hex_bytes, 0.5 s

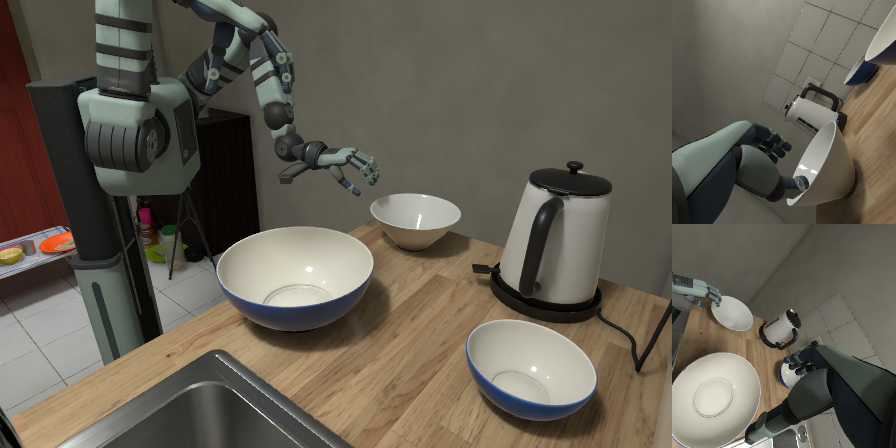R -115 73 581, 0 100 0, 100 0 8, 81, tips 13 -10 103, 18 89 104, 3 90 105, -11 90 102. L 59 317 855, 66 71 -23, -58 68 44, 37, tips 13 -14 104, 18 -64 106, 4 -64 105, -10 -65 102. Camera 443, 0 43 90, 100 0 0

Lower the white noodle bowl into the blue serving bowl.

800801800800800800000800800800800800800800800800800800800815822886800800800A3C8077BC8048008507FA80183780380183C801
